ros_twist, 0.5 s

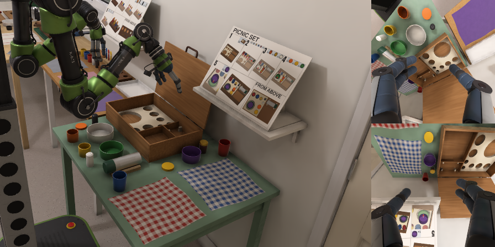R 511 -198 415, 42 7 -91, -17 98 0, 90, tips 0 -54 145, 12 53 147, -12 53 147. L 393 263 395, 13 -7 -99, 64 77 2, 64, tips 0 41 145, 12 -40 146, -12 -40 146. Base. Camera -219 -1369 1027, 50 71 -49, 84 -53 9

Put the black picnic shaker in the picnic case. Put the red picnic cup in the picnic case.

right_twist: {linear: {x: 0.008, y: -0.003, z: -0.004}, angular: {x: 0.00, y: 0.00, z: 0.00}}
right_gripper: {position: 0.090}
right_thumb: {thumb_x: 0.000, thumb_y: 0.000, thumb_z: 0.000}
right_index: {index_x: 0.000, index_y: 0.000, index_z: 0.000}
right_middle: {middle_x: 0.000, middle_y: 0.000, middle_z: 0.000}
left_twist: {linear: {x: 0.008, y: -0.003, z: -0.002}, angular: {x: 0.00, y: 0.00, z: 0.00}}
left_gripper: {position: 0.064}
left_thumb: {thumb_x: 0.000, thumb_y: 0.000, thumb_z: 0.000}
left_index: {index_x: 0.000, index_y: 0.000, index_z: 0.000}
left_middle: {middle_x: 0.000, middle_y: 0.000, middle_z: 0.000}
cmd_vel: {linear: {x: 0.001, y: 0.000}, angular: {z: -0.001}}
